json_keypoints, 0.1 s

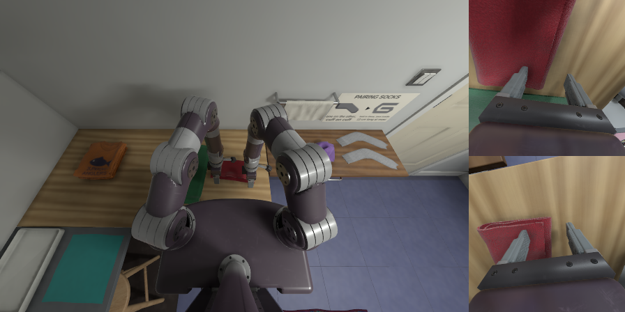R 332 -89 831, -14 -5 -99, -99 1 14, 74. L 353 96 833, -16 4 -99, -99 0 16, 74. Base. Head 0 60. Camera 10 0 1658, 50 0 -87, 0 -100 0
{"right": {"points": [349.0, -83.3, 949.7, 378.3, -89.7, 824.3, 285.3, -88.6, 837.7]}, "left": {"points": [371.9, 91.4, 951.6, 306.6, 96.1, 840.6, 399.3, 96.4, 825.8]}, "base": [0.0, 0.0, 0.000], "head": [0.000, 1.049]}

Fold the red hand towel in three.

{"right": {"points": [348.2, -83.3, 956.3, 373.9, -89.6, 831.4, 287.7, -88.6, 844.0]}, "left": {"points": [370.9, 91.4, 958.2, 309.1, 96.2, 846.7, 394.8, 96.4, 832.9]}, "base": [-0.1, 0.0, 0.000]}
